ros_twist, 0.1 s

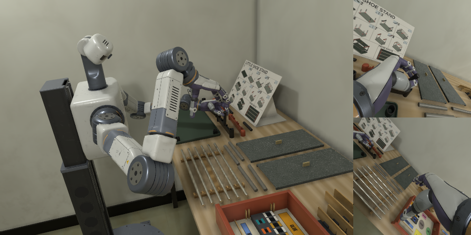R 411 -325 1184, 5 3 -100, 95 29 6, 96, tips 15 -12 123, 21 106 124, 4 106 125, -13 107 122, -28 104 102. L 627 131 931, 36 -86 -36, -93 -32 -15, 11, tips 15 -34 124, 24 -60 125, 6 -60 125, -10 -43 56, -22 -41 51. Base. Camera 174 -1169 1572, 14 90 -42, 97 -20 -11

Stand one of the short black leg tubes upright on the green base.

right_twist: {linear: {x: 0.000, y: 0.000, z: 0.000}, angular: {x: 0.00, y: 0.00, z: 0.00}}
right_gripper: {position: 0.096}
right_thumb: {thumb_x: 0.000, thumb_y: 0.000, thumb_z: 0.000}
right_index: {index_x: 0.000, index_y: 0.000, index_z: 0.000}
right_middle: {middle_x: 0.000, middle_y: 0.000, middle_z: 0.000}
right_ring: {ring_x: 0.000, ring_y: 0.000, ring_z: 0.000}
right_little: {little_x: 0.000, little_y: 0.000, little_z: 0.000}
left_twist: {linear: {x: -0.109, y: 0.082, z: -0.008}, angular: {x: -0.65, y: 0.12, z: -0.13}}
left_gripper: {position: 0.000}
left_thumb: {thumb_x: 0.000, thumb_y: 0.000, thumb_z: 0.000}
left_index: {index_x: 0.000, index_y: 0.000, index_z: 0.000}
left_middle: {middle_x: 0.000, middle_y: 0.000, middle_z: 0.000}
left_ring: {ring_x: 0.000, ring_y: 0.000, ring_z: 0.000}
left_little: {little_x: 0.000, little_y: 0.000, little_z: 0.000}
cmd_vel: {linear: {x: 0.000, y: 0.000}, angular: {z: 0.00}}
